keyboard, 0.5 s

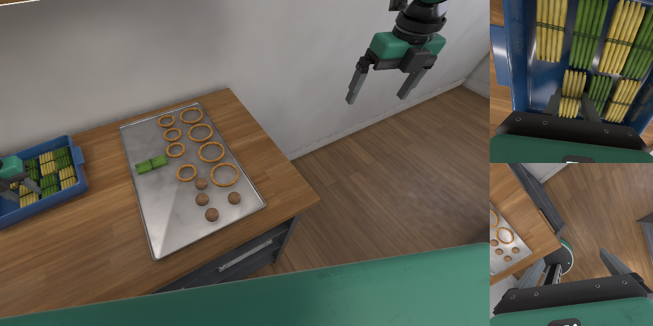R 288 290 405, 0 100 0, 99 0 14, 110. L -626 559 310, 0 100 0, 83 0 56, 39. Base. Camera 586, 0 80 60, 100 0 0

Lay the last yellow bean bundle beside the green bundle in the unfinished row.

L> d2 f3 w1 z4
